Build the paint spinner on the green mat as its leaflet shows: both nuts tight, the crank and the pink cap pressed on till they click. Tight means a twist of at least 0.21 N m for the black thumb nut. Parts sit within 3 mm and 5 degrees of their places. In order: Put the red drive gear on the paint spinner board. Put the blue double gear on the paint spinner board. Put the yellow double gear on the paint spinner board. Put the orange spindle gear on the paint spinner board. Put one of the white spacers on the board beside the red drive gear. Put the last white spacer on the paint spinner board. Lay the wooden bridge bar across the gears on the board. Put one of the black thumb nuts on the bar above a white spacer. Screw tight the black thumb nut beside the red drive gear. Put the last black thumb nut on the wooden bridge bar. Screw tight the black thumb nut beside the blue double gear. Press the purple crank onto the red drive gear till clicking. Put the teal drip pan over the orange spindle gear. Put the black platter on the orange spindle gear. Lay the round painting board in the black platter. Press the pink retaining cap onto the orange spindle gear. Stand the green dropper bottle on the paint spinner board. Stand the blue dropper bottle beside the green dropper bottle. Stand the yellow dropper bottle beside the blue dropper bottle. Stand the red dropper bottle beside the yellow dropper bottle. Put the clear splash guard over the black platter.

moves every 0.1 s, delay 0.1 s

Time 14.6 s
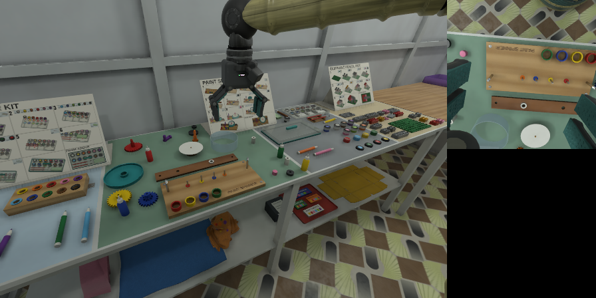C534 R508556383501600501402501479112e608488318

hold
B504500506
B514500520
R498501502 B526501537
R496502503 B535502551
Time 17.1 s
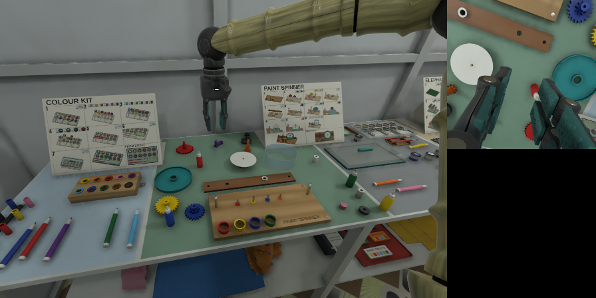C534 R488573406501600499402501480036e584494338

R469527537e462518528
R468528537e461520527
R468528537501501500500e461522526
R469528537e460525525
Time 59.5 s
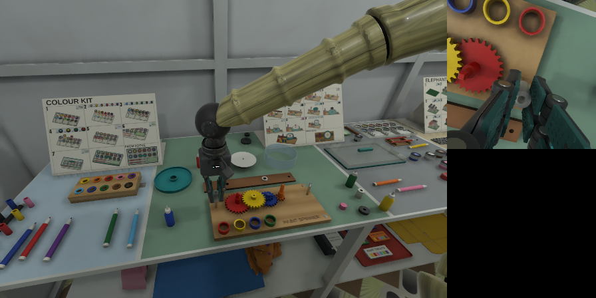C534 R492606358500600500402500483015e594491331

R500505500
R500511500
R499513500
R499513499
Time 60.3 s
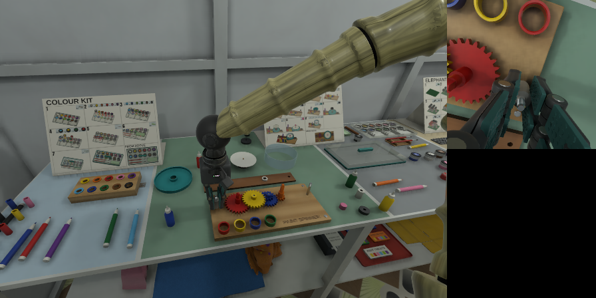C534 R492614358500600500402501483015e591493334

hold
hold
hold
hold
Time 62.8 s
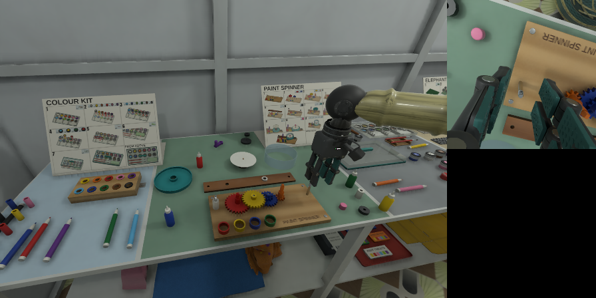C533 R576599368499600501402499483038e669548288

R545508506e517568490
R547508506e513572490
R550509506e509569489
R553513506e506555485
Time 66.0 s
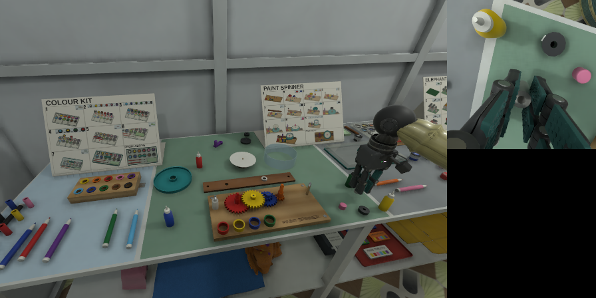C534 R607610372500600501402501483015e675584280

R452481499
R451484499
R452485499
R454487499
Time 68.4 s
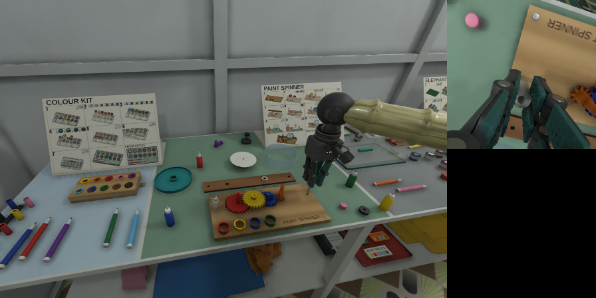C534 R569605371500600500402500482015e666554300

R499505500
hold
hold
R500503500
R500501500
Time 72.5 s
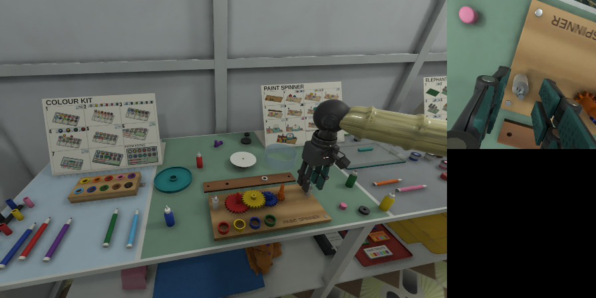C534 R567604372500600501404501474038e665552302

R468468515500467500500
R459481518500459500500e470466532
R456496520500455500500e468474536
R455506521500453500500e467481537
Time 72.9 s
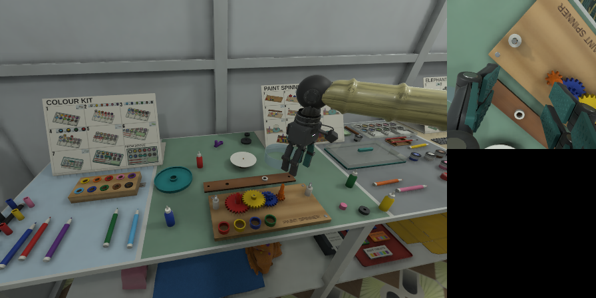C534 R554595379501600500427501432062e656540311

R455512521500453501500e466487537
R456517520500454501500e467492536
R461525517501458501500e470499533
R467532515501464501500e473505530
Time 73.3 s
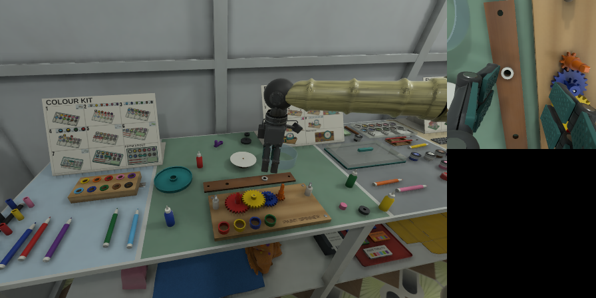C534 R533602388501600500495500400062e638533331

R479534510501477501500e483509521
R490529504501489501500e492510512
R497517500e499506504
Re501504501
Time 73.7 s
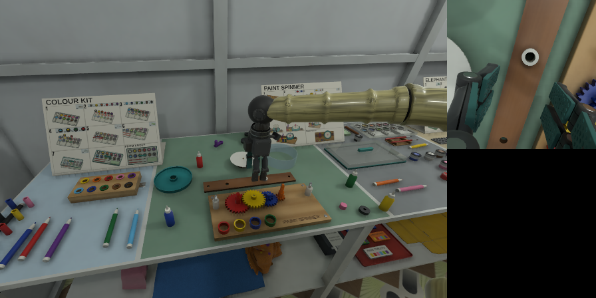C534 R527614391501600501518500402062e633536338

hold
R500500500500500500500
R500501500
R499506500
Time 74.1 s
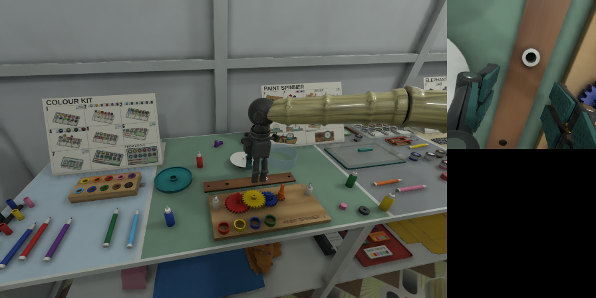C534 R527614391500600501518501402062e633537338

R499512500
R500516500
R500517500
R500512499
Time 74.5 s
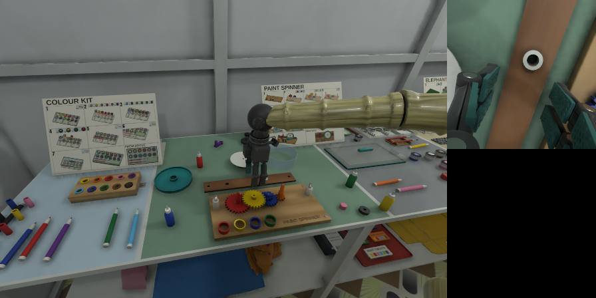C534 R527619391501600501517501402062e633538339

R499506499
R500502500
hold
hold
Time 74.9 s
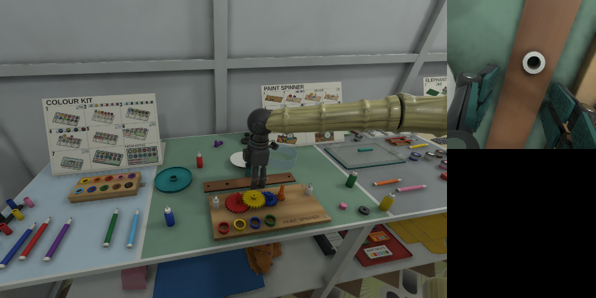C534 R527622391500600501517501402062e632539339

R499500499500500500460
R499499499500500500460
R499499500500500500460
R500500500500500500490
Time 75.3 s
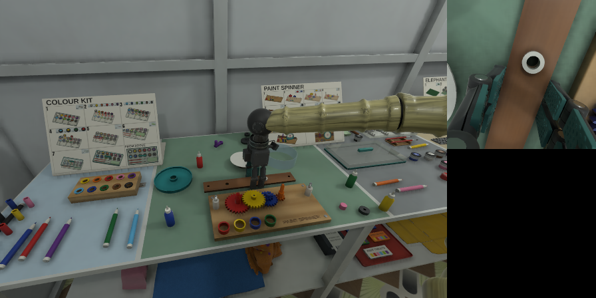C534 R527622391500600501517501402048e632539339

R500500500500500500490
R500499500500500500490
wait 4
R499488499e502499498
R500474497e504495494
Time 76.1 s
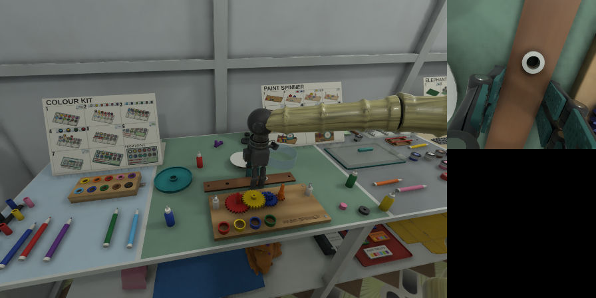C534 R527622391500600500517500402047e632539339

R502462492e506489489
R504457485e508487485
R507460474e513489481
R510468465e519494478
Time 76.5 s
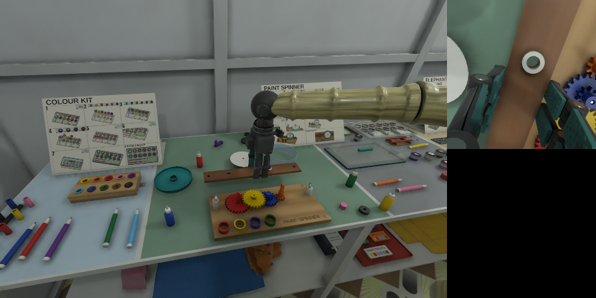C534 R529604385500600501517501402047e637534332

R513478458e522500476
R513488457e522504477
R510500466e517507484
R506509478
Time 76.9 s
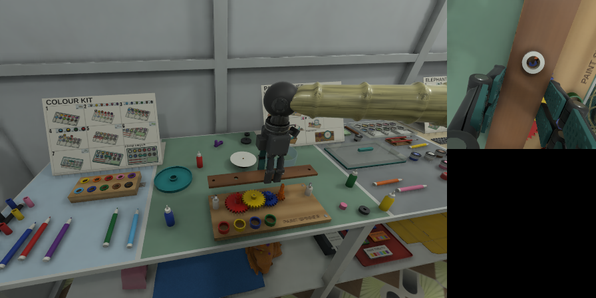C533 R534598368500600502517502402047e646535323

R503509489
hold
hold
hold
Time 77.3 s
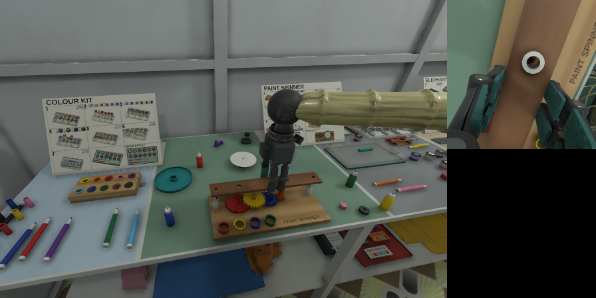C534 R535601365500600501517501402047e647537322

R499506500500499500500
R499511500
R499510500
R499507499
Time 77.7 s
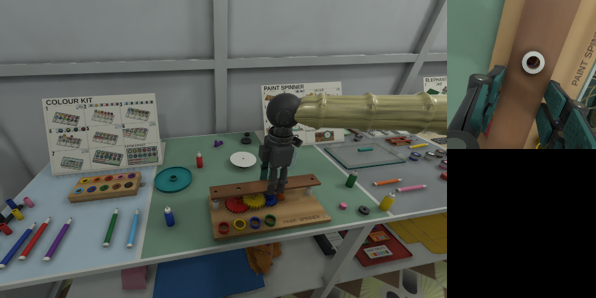C534 R535604365500600501518500402047e647537323

R500505499
R500504500
hold
hold
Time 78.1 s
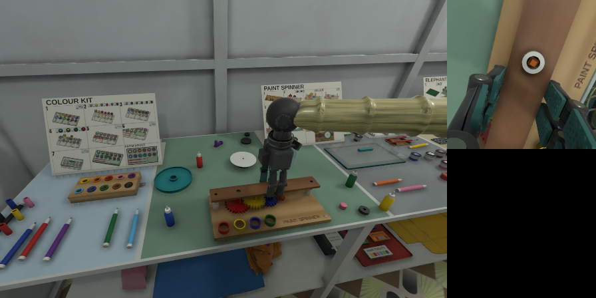C534 R535606365500600501518500402047e647538323

hold
R499503499
R499506499
R499506500
R500504500
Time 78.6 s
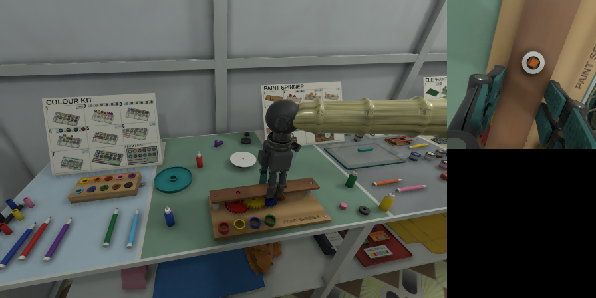C534 R535608365500600501518500402047e647538324

R500504500
R500504500
hold
R499500499
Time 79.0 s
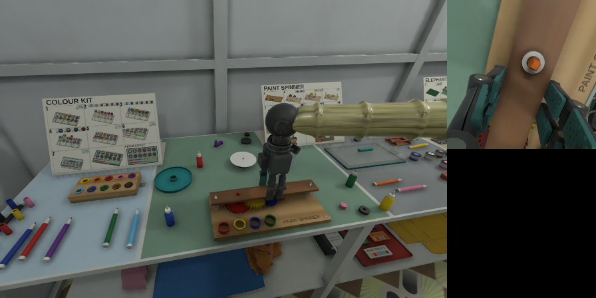C534 R535610365500600501518501402047e647539324

hold
hold
R500501500
R500503500500500500515
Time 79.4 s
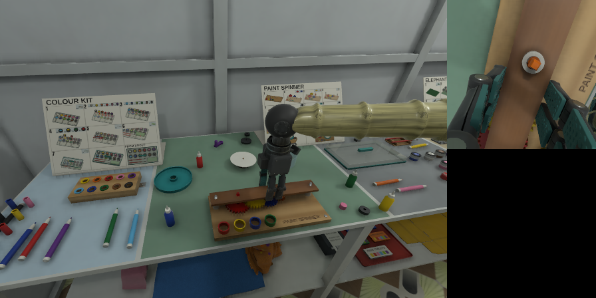C534 R535610365500600501518501402047e647539324

hold
hold
hold
R499498501
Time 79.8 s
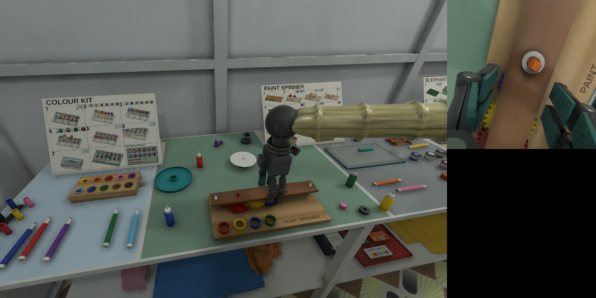C534 R535610365500600501518501402063e647539324

R497489505500502500500
R493479512500505500500e491491505
R485481526500510499500e480485515
R479490541500515498482e469482525
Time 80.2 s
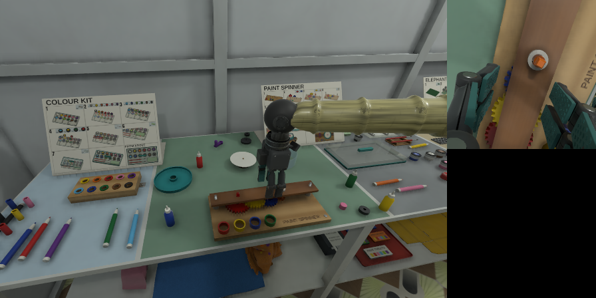C533 R533605369500600501513501401063e643535327

R477498549500518498500e464483528
R478503551501519499500e464487527
R481504551502519499500e465490526
R483505552502519499500e466493525
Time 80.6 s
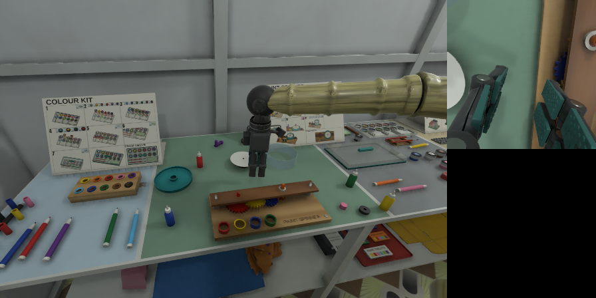C533 R524604390503600500486500401045e627529339

R486506552502519499500e466495523
R488506551502519499500e468498521
R491505552503520498500e468499520
R493505552503520498500e468501520
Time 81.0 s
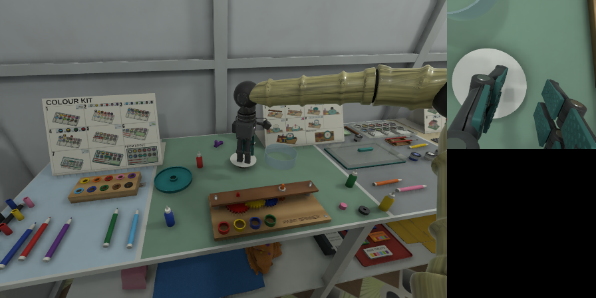C534 R518606413505600500458502409045e612528349

R495505552503519499500e469502518
R498505553503519499500e469504518
R501505553503519499500e470507518
R503506553503519499500e470508517
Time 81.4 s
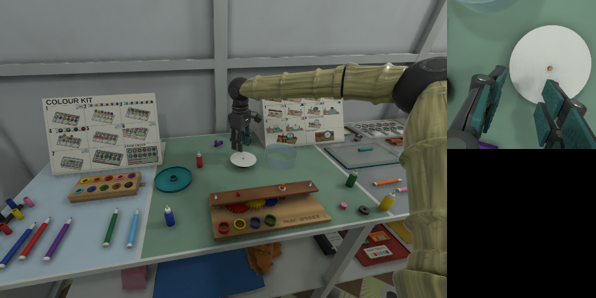C534 R516608436507600501434505425045e598530357

R506506553503520498500e468510517
R508505553503520498500e468513517
R510505553503519498500e467516517
R513505553503519499500e465518517
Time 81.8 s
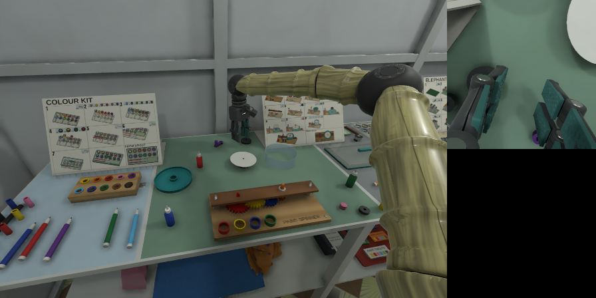C534 R519610459509600501415508447045e584536365

R515506553504519499500e464522517
R516506551504518498500e462525515
R515505542503515498500e465525512
R512503531503511498500
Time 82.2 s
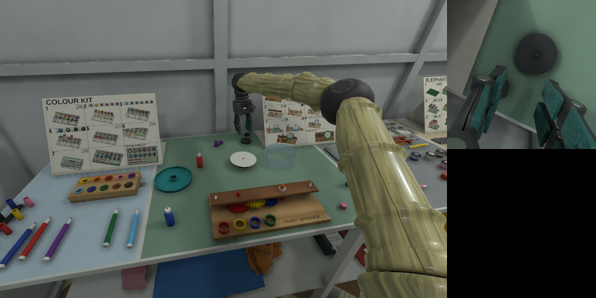C534 R524612479511599501405511470045e571543371

R508501516
hold
hold
R500500500501501500500
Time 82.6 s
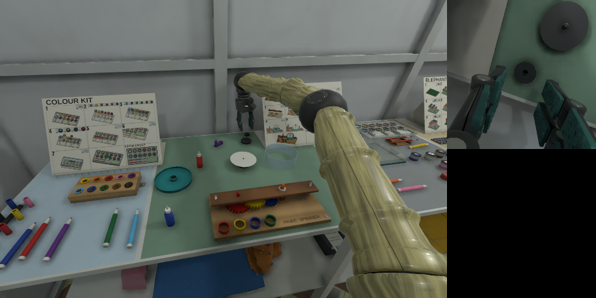C534 R527613487512599502403512480045e563549373

R500500500
R500500500500500500500
hold
R500500498
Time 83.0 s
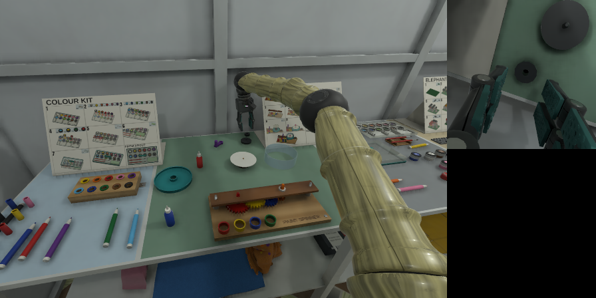C534 R527613487512599503403512480045e563549373

R503502492
R506505486
R506513489
R502519495
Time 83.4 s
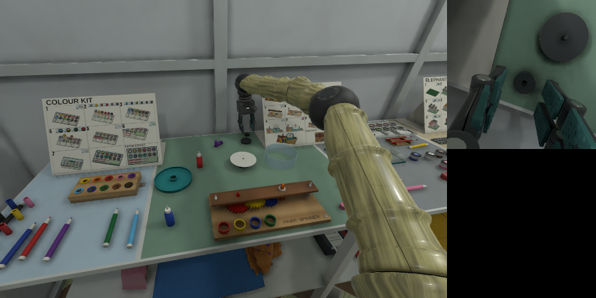C533 R529615483512599503403513480045e568547372

R499516499
R499508500
hold
hold
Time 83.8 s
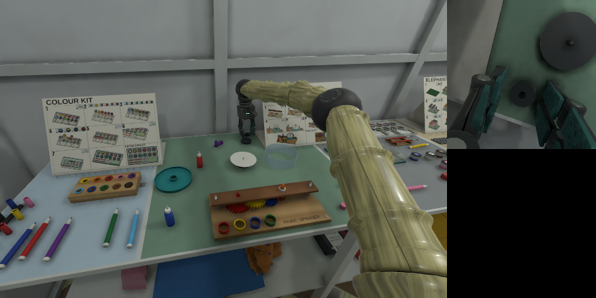C534 R529620483512599503403512480045e570548372

R499500500500500500460
R500500499500500500460
R500499499500500500460
R500499500500500499473
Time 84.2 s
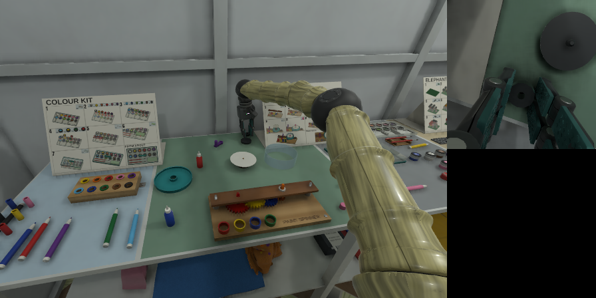C534 R529620483512599503403512480027e570548372

hold
R499500499500500500500
hold
hold
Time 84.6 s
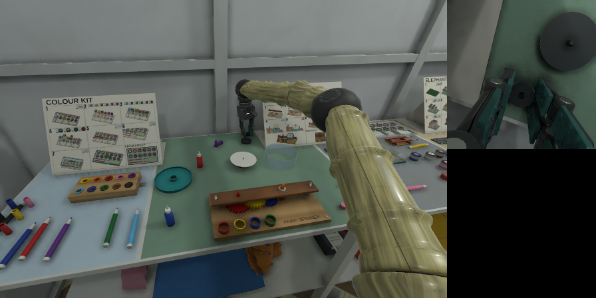C534 R529621483513599503403513480026e570548372

hold
hold
R500499500
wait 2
R496494496
R492489493
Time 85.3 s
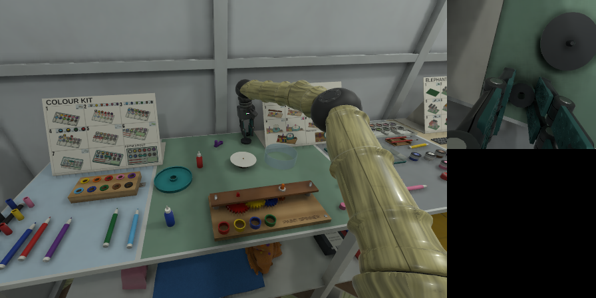C534 R529620483512599502403513480026e570548372

R490487491e503493498
R491492492499500500500
R495502495
R497509498
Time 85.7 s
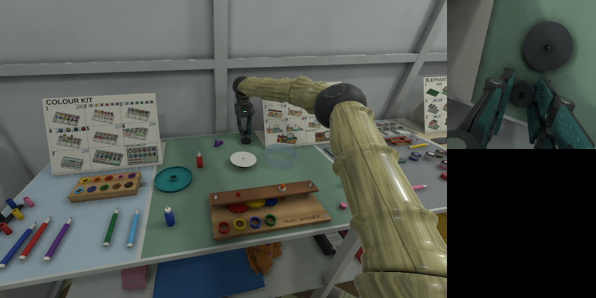C534 R526616479513599502403513480026e571545371

R498510499
R499507499
R500505499
R500504500
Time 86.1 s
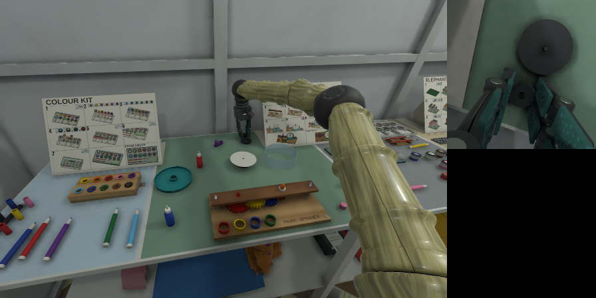C534 R525620479513599502403513480026e571546371

hold
hold
R500502500500500500522
hold
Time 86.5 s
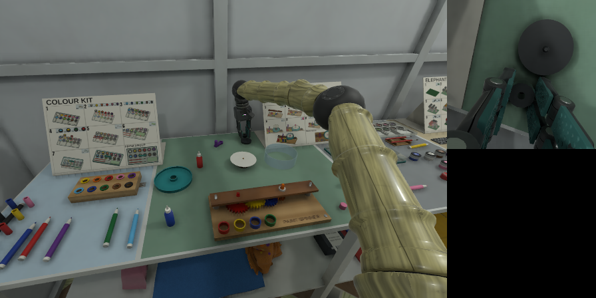C533 R525621479512599502403512480027e571546372

hold
hold
R499497500500500502500
R500489500499499505500
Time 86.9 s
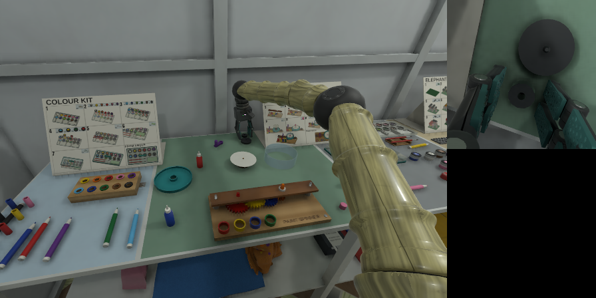C534 R525621479512599502403512480048e571547372

R501483500499499507500
R501481499499499508500
R500487499499500506500
R500494500
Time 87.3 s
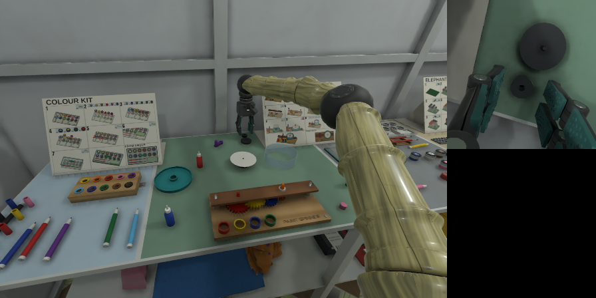C533 R525614479501600500402501479049e575545370

hold
hold
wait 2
R500506500
R500512500
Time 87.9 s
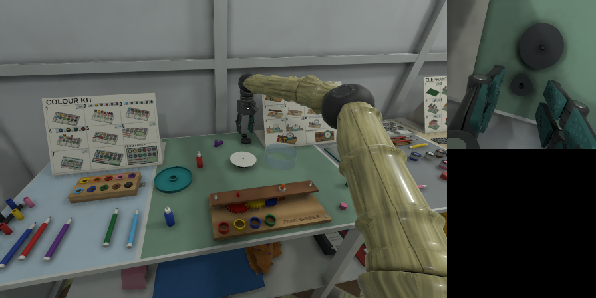C534 R525614479501600500402501479049e575545370

R500516500e504509501
R500514500
R500510499
R499505499
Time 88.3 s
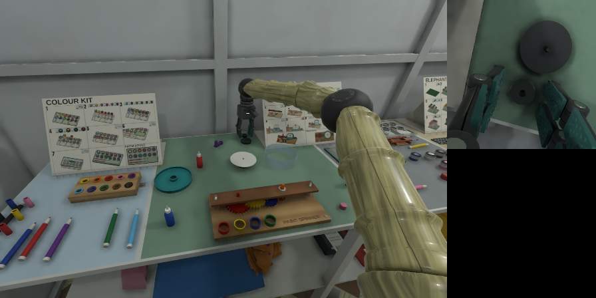C534 R526620479501600500402501479049e576548371

R499502499
hold
R500500500501500500460
R500499500501500500460
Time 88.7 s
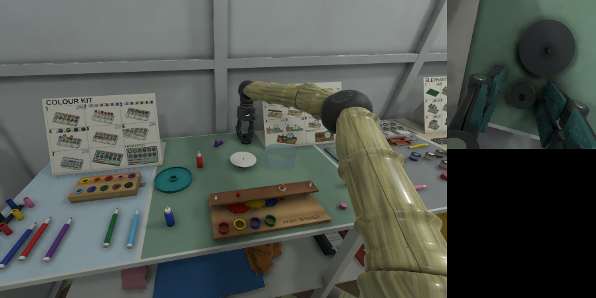C534 R526622479501600500402501479049e576549371

R500499500500500500460
hold
hold
hold
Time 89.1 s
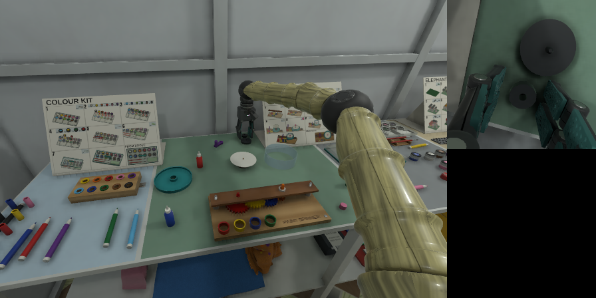C534 R526622479501600501402501479049e577549371

hold
R499499499500500500468
hold
hold
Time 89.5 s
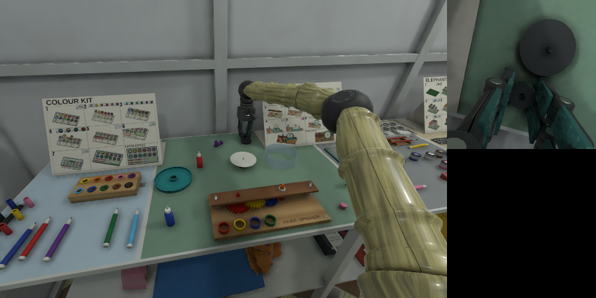C534 R526622479500600501402501479026e577549371

R500500500
hold
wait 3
R499485497500497500500
R497471492500493500500
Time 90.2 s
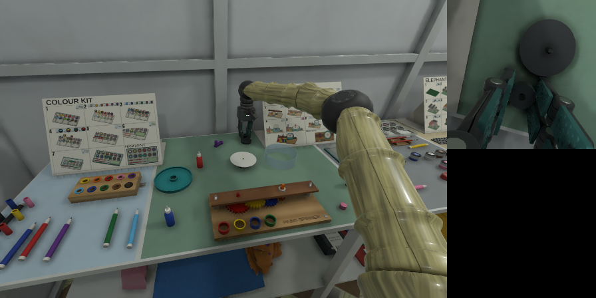C534 R526621479501600500402501479026e577549371

R494461479500482500500e516478489
R490462465500470500500e527475485
R487471454500459500500e534476482
R485482447499453500500e536483482
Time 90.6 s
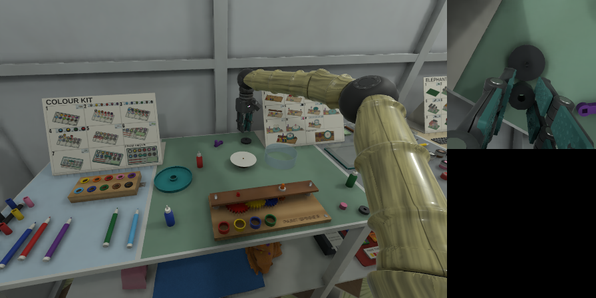C534 R522605465501600502420502440026e587537364

R484492444499451500500e534490484
R484496443498450500500e531496486
R484497443498450500500e528499487
R484497444499450500500e525500488
